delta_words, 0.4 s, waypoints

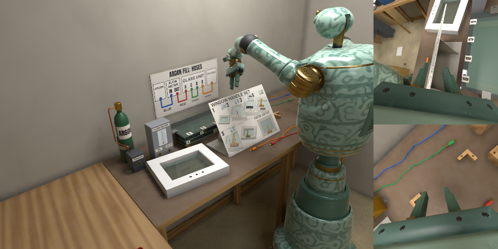R 652 580 1624, -4 87 49, 100 -1 10, 38. L 229 449 1405, -16 75 -64, -50 50 71, 34. Base. Camera 749, -4 43 90, 100 9 0

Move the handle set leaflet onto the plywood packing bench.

R right 0 L right 21 down 60 near 29 tipaway 0 B500500500
